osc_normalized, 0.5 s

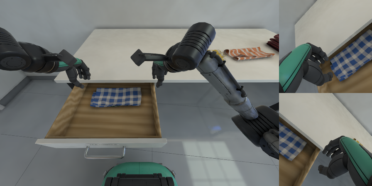R 494 -74 874, 4 0 -100, 99 11 4, 33, tips 15 23 124, 21 71 125, 4 71 125, -12 72 122, -27 73 109. L 491 233 872, 2 0 -100, -100 9 -2, 34, tips 15 -23 124, 21 -72 125, 4 -71 126, -12 -72 121, -27 -74 109. Base. Head 0 35. Camera 209 0 1152, 62 0 -79, 0 -100 0

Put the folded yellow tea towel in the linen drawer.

[0.000, 0.000, 0.000, -0.006, 0.000, 0.000, 0.30, 0.000, 0.000, 0.000, 0.000, 0.000, 0.000, 0.000, 0.000, 0.000, 0.000, 0.000, 0.000, 0.000, 0.000, 0.000, 0.000, 0.000, 0.000, 0.000, 0.000, 0.000, 0.29, 0.000, 0.000, 0.000, 0.000, 0.000, 0.000, 0.000, 0.000, 0.000, 0.000, 0.000, 0.000, 0.000, 0.000, 0.000, 0.025, -0.283, -0.001, 0.000, 0.000]
